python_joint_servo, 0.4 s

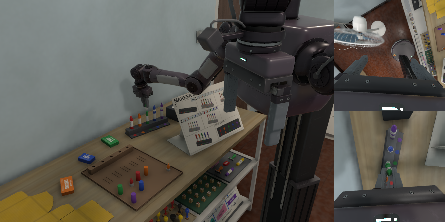R joints 10 33 51 57 -4 -91 97, 285 -725 960, -18 -9 -98, -50 86 1, 14. L joints -2 144 19 105 -84 55 119, 397 343 1416, 0 0 -100, 0 -100 0, 110. Torso joints 923. Base. Camera 670 700 1647, -30 -84 -44, -94 34 -1
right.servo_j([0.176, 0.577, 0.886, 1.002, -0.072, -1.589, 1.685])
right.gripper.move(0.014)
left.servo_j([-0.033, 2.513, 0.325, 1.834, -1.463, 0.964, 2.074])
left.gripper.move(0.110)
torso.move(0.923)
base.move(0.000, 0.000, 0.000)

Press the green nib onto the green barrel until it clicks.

right.servo_j([0.184, 0.615, 0.892, 0.932, -0.183, -1.546, 1.777])
right.gripper.move(0.000)
left.servo_j([-0.034, 2.513, 0.324, 1.833, -1.463, 0.964, 2.073])
